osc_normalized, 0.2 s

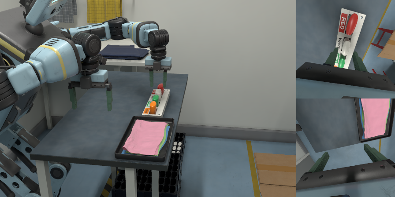R 454 -260 170, 1 1 -100, 100 0 1, 110. L 604 193 92, -1 0 -100, 100 1 -1, 46. Base. Camera 843 -1302 642, -17 91 -38, 98 18 -2

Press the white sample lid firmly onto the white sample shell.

[-0.002, 0.001, 0.000, 0.000, 0.000, 0.000, -1.00, 0.002, 0.002, 0.000, 0.000, 0.000, 0.000, 0.16, 0.000, 0.000, 0.000]
